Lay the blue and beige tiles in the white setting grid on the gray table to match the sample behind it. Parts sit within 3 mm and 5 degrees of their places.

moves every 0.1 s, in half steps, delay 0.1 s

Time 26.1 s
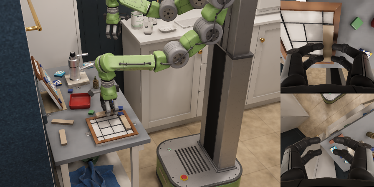C533 R462718733500600500480500402030t518477630i518523631m482523631r482477631e536678728 L463751601500600500465500594018t518518630i518484630m482484630r482518630e538688621

L502514501
L502526499
L502524499
L500516500
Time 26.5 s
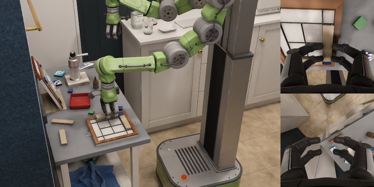C533 R462718733500600500480500402030t518477630i518523631m482523631r482477631e536678728 L463754601500600500465500594018t518518630i518484630m482484630r482518630e538689621

L502510501
L504506501
hold
hold
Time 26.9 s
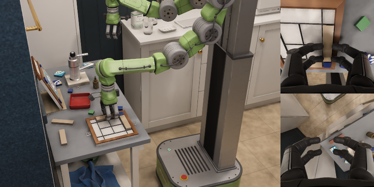C533 R462718733500600500480500402030t518477630i518523631m482523631r482477631e536678728 L463757601500600500465500594018t518518630i518484630m482484630r482518630e538689621

hold
Lt500495497i500508496m500509496r500490495
L502500501t500500501i500501500m500501500r500499500
Lt500501500i500499500m500499500r500501500
Lt500502500i500498500m500498500r500502500
Lt500503500i500497500m500497500r500503500
Lt500505500i500494500m500494500r500505500
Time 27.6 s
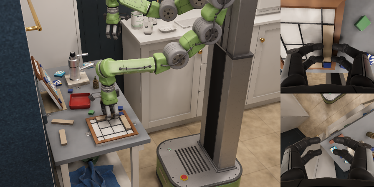C533 R462718733500600500480500402030t518477630i518523631m482523631r482477631e536678728 L463757601500600500465500594020t518519630i518483630m482483630r482518631e538689621

hold
Lt500502500
hold
hold
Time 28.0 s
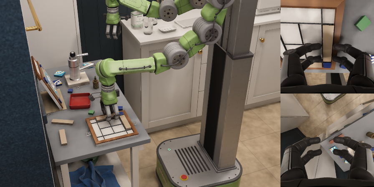C533 R462718733500600500480500402030t518477630i518523631m482523631r482477631e536678728 L463757601500600500465500594030t518523630i518477630m482477631r482523631e538690621

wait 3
L502486499t500501500i500499500m500499500r500501500
L501470502500502500500t500507501i500493500m500493500r500507500
L500458521500504500500t500509500i500491500m500491500r500509500
L498456543500508500500
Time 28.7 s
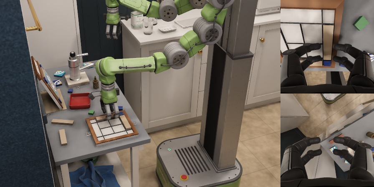C533 R462718733500600500480500402030t518477630i518523631m482523631r482477631e536678728 L463754602500600500466500594033t518525631i518476631m482476631r482524631e538689621

L497470576500516500500
L497486605501526498500t500501500
L495502617501534498500
L494512613500534500500
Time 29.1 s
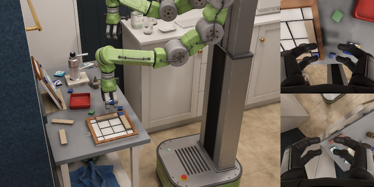C533 R462718733500600500480500402030t518477630i518523631m482523631r482477631e536678728 L462748617500600500477500597048t518532630i518468631m482468631r482532631e539688627

L497518591502528501500
L501518563502520501500
L502512530502510501500
L502504509
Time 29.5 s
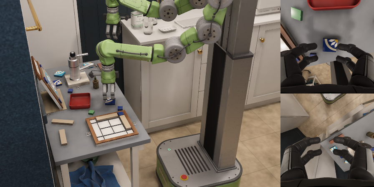C533 R462718734500600500480500402030t518477630i518523631m482523631r482477631e536678728 L461751637500600499498501600048t518532631i518468631m482468631r482532631e538689634

hold
hold
hold
hold
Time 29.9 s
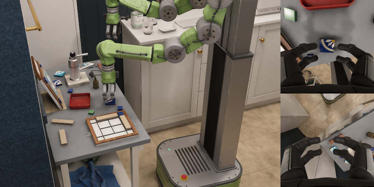C533 R462718734500600500480500402030t518477630i518523631m482523631r482477631e536678728 L460752638500600500499500600048t518532631i518468631m482468631r482532631e538689634

L502522499500502500500
L503542497
L502538499
L501522498
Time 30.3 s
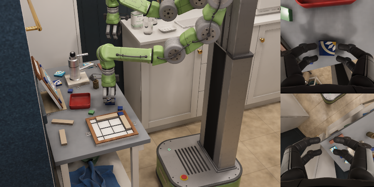C533 R462718734500600500480500402030t518477630i518523631m482523631r482477631e536678728 L461758638501600500500500600048t518532631i518468631m482468631r482532631e537690634

hold
L502502499
hold
hold
L502500499t500498500i500503500m500503500r500497500
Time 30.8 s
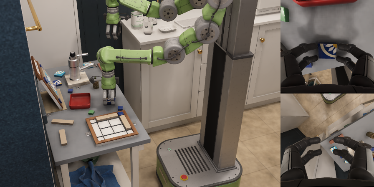C533 R462718734500600500480500402030t518477630i518523631m482523631r482477631e536678728 L460760638500600500500500600048t518532631i518468631m482468631r482532631e537690634

Lt500496500i500505500m500505500r500495500
Lt500496500
Li500501500m500501500r500498500
Lt500496499i500505498m500505498r500495498
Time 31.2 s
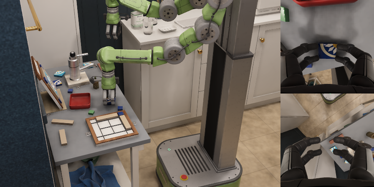C533 R462718734500600500480500402030t518477630i518523631m482523631r482477631e536678728 L460760637500600500500500600042t518529631i518471631m482471631r482529631e537690634

hold
Lt500495498i500506498m500505498r500495498
Lm500506498
L502490501t500494498i500507498m500507498r500494498
L503476497i500508498m500508498r500493498
L505456483500492500500t500493497i500509497m500509497r500492497
L508448465500478500500
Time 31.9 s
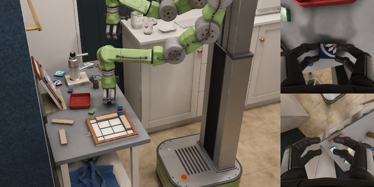C533 R462718734500600500480500402030t518477630i518523631m482523631r482477631e536678728 L460758637500600500500500600041t518529631i518471630m482472631r482528630e538690634

L512456445500450500500t500492497i500511496m500511496r500490496
L514470429500426500500t500491497i500512496r500489496
L515484425500414500500t500491496i500513495m500513495
L515490427498410499500t500490496i500514494r500487495
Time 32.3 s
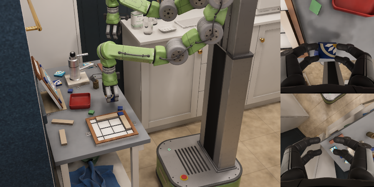C533 R462718734500600500480500402030t518477630i518523631m482523631r482477631e536678728 L463749627500600500466500594041t518529631i518471631m482472631r482528630e540690630

L514496431499410498500i500515494m500515494
L513498433500410500500r500486495
L515500434500410500500
L515502436498410499500r500487495
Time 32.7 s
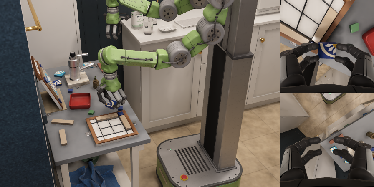C533 R462718733500600500480500402030t518477630i518523631m482523631r482477631e536678728 L465748611500600500415500553041t518528631i518471631m482472631r482528630e541691625

L513504435498410499500i500514494m500514494
L512506439498412499500
L512510451500428500500
L509512467500450500500
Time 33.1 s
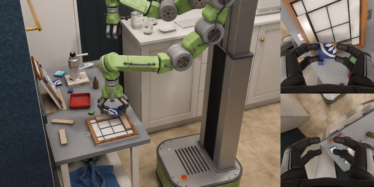C533 R462718733500600500480500402030t518477630i518523631m482523631r482477631e536678728 L468749598500600500401500489041t518528631i518471631m482472631r482528631e542692620

L505506483498474499500
hold
hold
L501500502500500500500
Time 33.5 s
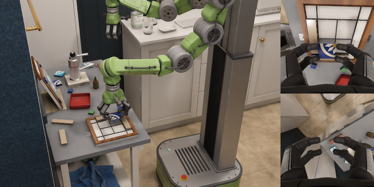C533 R462718733500600500480500402030t518477630i518523631m482523631r482477631e536678728 L469751593500600500406500466041t518528631i518471631m482472631r482528631e542692619

hold
L502498501
L502500501
L502512499
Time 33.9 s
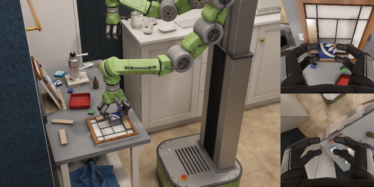C533 R462718733500600500480500402030t518477630i518523631m482523631r482477631e536678728 L469751593500600500406500465041t518528631i518471631m482472631r482528631e542692619

L502522499
L502520499
L502514501
L502510501m500513495r500488496
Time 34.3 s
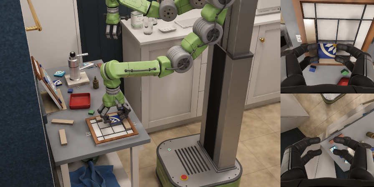C533 R462718733500600500480500402030t518477630i518523631m482523631r482477631e536678728 L469755593500600500406500465041t518528631i518471631m482472631r482528631e542693619

hold
L502500501
Li500514495
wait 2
L502500501t500495498i500507498m500507498r500494498
Lt500501500i500501500m500501500r500499500
Li500499500m500499500r500501500
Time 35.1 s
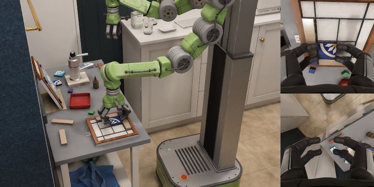C533 R462718733500600500480500402030t518477630i518523631m482523631r482477631e536678728 L469757593500600500406500465041t518528631i518471631m482472631r482528631e542693619

Lt500502500i500498500m500498500r500502500
Lt500503500i500497500m500497500r500503500
Lt500503500i500496501m500496501r500503500
hold
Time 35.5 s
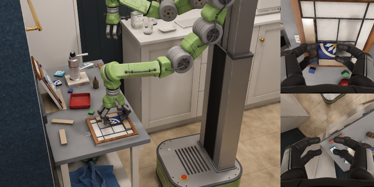C533 R462718733500600500480500402030t518477630i518523631m482523631r482477631e536678728 L469757593500600500406500466044t518530631i518470631m482470631r482529631e542693619

Li500497501m500497501
Li500497501m500497501r500501500
hold
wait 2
L504486499t500498500i500501500m500501500r500498500
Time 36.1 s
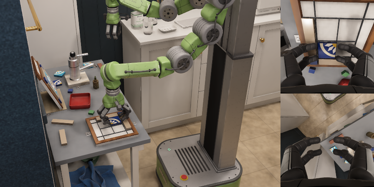C533 R462718733500600500480500402030t518477630i518523631m482523631r482477631e536678728 L469756593500600500406500466048t518532631i518468631m482468631r482532631e542693619

L503470503t500495500i500504500m500504500r500496500
L503458518499502502500i500505499m500505499r500495499
L505458539499508502500r500495499
L512472572500518500500t500495500i500505500m500506500r500495500
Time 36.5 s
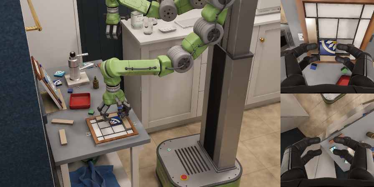C533 R462718733500600500480500402030t518477630i518523631m482523631r482477631e536678728 L469751594500600500406500466042t518528631i518470631m482470631r482529631e542693619

L515488598501526498500i500505500m500505500r500496500
L516504609501532498500t500500499i500502499m500502499r500499500
L515512606502534501500t500496497i500509496m500508496r500491496
L513518583502526501500t500499500i500502500m500501500r500499500
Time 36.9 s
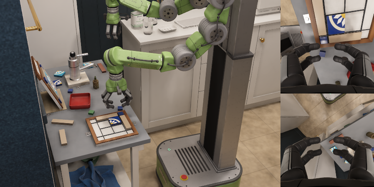C533 R462718734500600500480500402030t518477630i518523631m482523631r482477631e536678728 L472748613500600499401500483033t518524631i518475631m482476631r482524630e547695627

L510520557502518501500t500497499i500507498m500507498r500494498
L506514529502510501500t500501501i500498502m500498502r500503502
hold
Lt500501501
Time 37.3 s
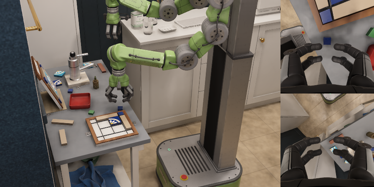C533 R462718734500600500480500402030t518477630i518523631m482523631r482477631e536678728 L473752627500600500400500498026t518522630i518480629m482480629r482520629e551696631

hold
L502502499
L502520501
L502540501
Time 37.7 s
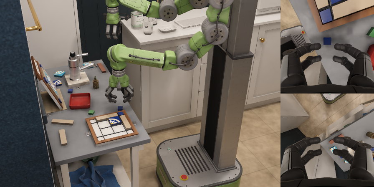C533 R462718733500600500480500402030t518477630i518523631m482523631r482477631e536678728 L473752626500600500400500498030t518523631i518478630m482477630r482523630e551697631

L500536500500500500500
L502522499
L502510499
hold
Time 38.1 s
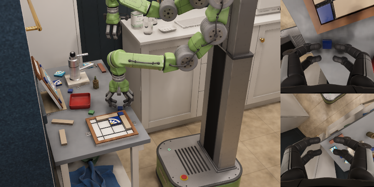C533 R462718734500600500480500402030t518477630i518523631m482523631r482477631e536678728 L473759627500600500400500498030t518523631i518478630m482477630r482523630e551698631

hold
hold
L502500501t500493500i500505500m500505500r500495500
hold
Li500505500m500505500
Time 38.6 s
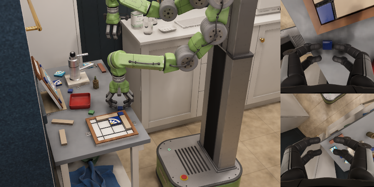C533 R462718734500600500480500402030t518477630i518523631m482523631r482477631e536678728 L473760627500600500400500498025t518520631i518479631m482479631r482521630e551698631

L502500499t500497500i500505500m500505500r500495500
Lm500504500
Lt500501499i500504499m500503499r500497499
Lt500500498i500505497m500504498r500497498
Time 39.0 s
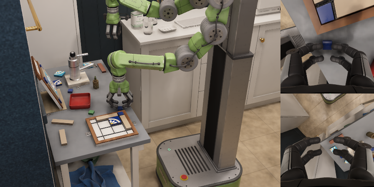C533 R462718734500600500480500402030t518477630i518523631m482523631r482477631e536678728 L473760627500600500400500498018t518517631i518483631m482485630r482516630e551698631

Lt500497498i500507497m500505498r500495498
hold
L500498500t500495499m500504499r500496499
L502488501t500494498i500508497m500503499r500497499
